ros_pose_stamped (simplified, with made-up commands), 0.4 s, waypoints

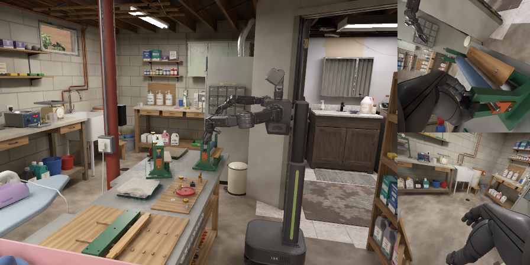R 575 -504 311, 36 30 -88, 74 -67 7, 64, tips 13 1 104, 18 77 106, 3 78 106, -10 78 102, -23 77 91. L 527 202 207, 41 0 -91, 3 100 1, 24, tips 12 -21 104, 17 -58 105, 3 -58 105, -11 -54 102, -23 -54 92. Base. Camera 112 2060 667, 24 -95 -20, -97 -25 2
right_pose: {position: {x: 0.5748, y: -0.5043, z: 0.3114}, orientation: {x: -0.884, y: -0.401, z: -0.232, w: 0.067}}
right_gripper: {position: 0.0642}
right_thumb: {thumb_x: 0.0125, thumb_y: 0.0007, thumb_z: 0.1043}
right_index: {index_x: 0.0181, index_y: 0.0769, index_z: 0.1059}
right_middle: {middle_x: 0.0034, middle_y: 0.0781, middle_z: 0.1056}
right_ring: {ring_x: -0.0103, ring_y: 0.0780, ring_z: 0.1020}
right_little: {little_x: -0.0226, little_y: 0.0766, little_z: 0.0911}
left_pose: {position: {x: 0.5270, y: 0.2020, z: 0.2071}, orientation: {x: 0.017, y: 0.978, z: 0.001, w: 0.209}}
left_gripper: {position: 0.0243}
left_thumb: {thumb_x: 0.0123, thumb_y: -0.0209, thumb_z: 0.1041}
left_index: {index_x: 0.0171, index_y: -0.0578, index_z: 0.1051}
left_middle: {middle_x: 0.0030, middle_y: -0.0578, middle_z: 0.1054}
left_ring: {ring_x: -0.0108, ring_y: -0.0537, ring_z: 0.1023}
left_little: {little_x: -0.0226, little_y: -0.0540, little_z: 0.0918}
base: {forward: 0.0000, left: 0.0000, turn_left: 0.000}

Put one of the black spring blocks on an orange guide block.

right_pose: {position: {x: 0.5747, y: -0.5044, z: 0.3113}, orientation: {x: -0.884, y: -0.401, z: -0.232, w: 0.067}}
right_gripper: {position: 0.0638}
right_thumb: {thumb_x: 0.0125, thumb_y: 0.0008, thumb_z: 0.1043}
right_index: {index_x: 0.0181, index_y: 0.0770, index_z: 0.1059}
right_middle: {middle_x: 0.0033, middle_y: 0.0779, middle_z: 0.1056}
right_ring: {ring_x: -0.0103, ring_y: 0.0780, ring_z: 0.1019}
right_little: {little_x: -0.0233, little_y: 0.0796, little_z: 0.0897}
left_pose: {position: {x: 0.5266, y: 0.2024, z: 0.2019}, orientation: {x: 0.016, y: 0.956, z: 0.000, w: 0.293}}
left_gripper: {position: 0.0097}
left_thumb: {thumb_x: 0.0124, thumb_y: -0.0378, thumb_z: 0.0991}
left_index: {index_x: 0.0169, index_y: -0.0481, index_z: 0.1023}
left_middle: {middle_x: 0.0036, middle_y: -0.0523, middle_z: 0.1032}
left_ring: {ring_x: -0.0100, ring_y: -0.0499, ring_z: 0.1015}
left_little: {little_x: -0.0227, little_y: -0.0539, little_z: 0.0918}
base: {forward: 0.0000, left: 0.0002, turn_left: 0.000}
